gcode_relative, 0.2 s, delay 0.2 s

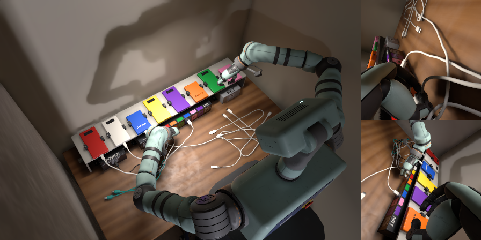R 493 -224 1045, 9 -2 -100, 26 97 0, 10, tips 15 24 90, 14 55 91, 5 37 63. L 507 63 828, 32 0 -95, 0 100 0, 0, tips 17 -33 88, 17 -40 89, 5 -38 53. Base. Camera -86 446 2074, 44 -32 -84, -56 -83 2

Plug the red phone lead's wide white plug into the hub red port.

T1 G91 G1 X0.4 Y0.0 Z-0.2 A0.0 B0.0 C0.0 S9.5
T2 G91 G1 X-4.7 Y-0.7 Z-0.3 A0.0 B0.0 C0.0 S8.2
T2 M100 (thumb) -1.6 14.4 5.8
T2 M100 (index) -3.2 -16.5 5.0
T2 M100 (middle) 0.0 1.7 3.0
M100 (base) 0.4 0.0 0.0
